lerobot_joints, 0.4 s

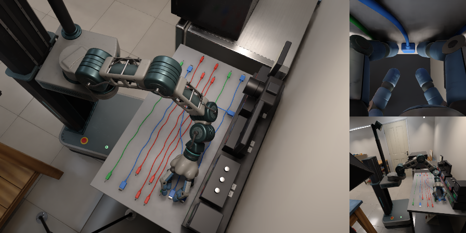R joints 27 -25 61 85 63 27 21, 569 -370 32, -19 -79 -59, 59 -57 57, 44, tips 0 -32 157, 31 0 157, 0 31 157, -32 0 158. Torso joints 564. Base. Camera 588 -470 1035, -9 37 -93, 96 27 2
{"j1.pos": 27.5, "j2.pos": -24.5, "j3.pos": 61.4, "j4.pos": 84.7, "j5.pos": 63.0, "j6.pos": 26.5, "j7.pos": 20.9, "grip.pos": 28, "thumb_x.pos": 0.0, "thumb_y.pos": -31.6, "thumb_z.pos": 157.1, "index_x.pos": 31.4, "index_y.pos": 0.0, "index_z.pos": 157.3, "middle_x.pos": 0.0, "middle_y.pos": 31.5, "middle_z.pos": 157.3, "ring_x.pos": -31.8, "ring_y.pos": 0.0, "ring_z.pos": 157.6, "t1.pos": 563.7, "forward.pos": 0.0, "left.pos": 0.0, "turn_left.pos": 0.0}

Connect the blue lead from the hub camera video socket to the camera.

{"j1.pos": 27.4, "j2.pos": -24.3, "j3.pos": 62.2, "j4.pos": 84.3, "j5.pos": 62.9, "j6.pos": 26.3, "j7.pos": 21.1, "grip.pos": 13, "thumb_x.pos": 0.0, "thumb_y.pos": -18.9, "thumb_z.pos": 157.2, "index_x.pos": 18.8, "index_y.pos": 0.0, "index_z.pos": 157.3, "middle_x.pos": 0.0, "middle_y.pos": 19.0, "middle_z.pos": 157.4, "ring_x.pos": -18.2, "ring_y.pos": 0.0, "ring_z.pos": 157.6, "t1.pos": 563.5, "forward.pos": 0.0, "left.pos": 0.0, "turn_left.pos": 0.0}
